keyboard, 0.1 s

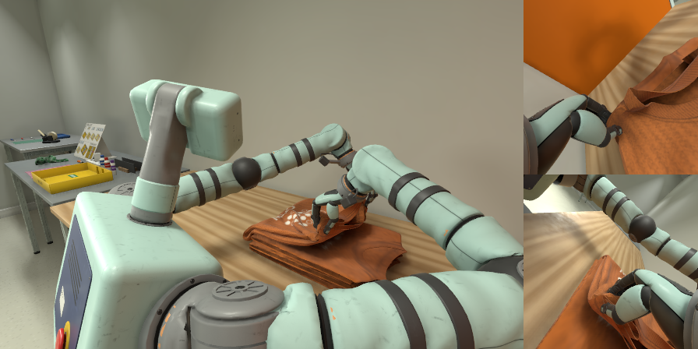R 135 308 598, -4 100 5, -62 -7 78, 4, tips 12 34 103, 17 50 105, 2 52 106. L 284 308 767, 0 100 0, -80 0 60, 0, tips 17 -37 102, 18 -50 106, 6 -45 104. Base. Camera 437, -1 27 96, 100 4 0

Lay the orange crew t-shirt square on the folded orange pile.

R> d1 s1 x4 L> d1 s1 B 2 -15 0.0
